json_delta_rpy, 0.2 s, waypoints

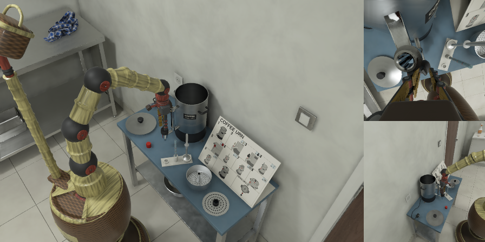R 529 -92 191, 0 0 -100, -51 -86 0, 29. Base. Camera -473 -905 1557, 57 39 -72, 57 -82 0

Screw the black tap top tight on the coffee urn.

{"arm": {"position": {"x": 0.1, "y": -0.2, "z": 0.6}, "rotation": {"roll": 0.0, "pitch": 0.1, "yaw": 6.0}, "grip": 0.17}, "base": {"forward": 0.2, "left": 0.1, "turn_left": 0.0}}
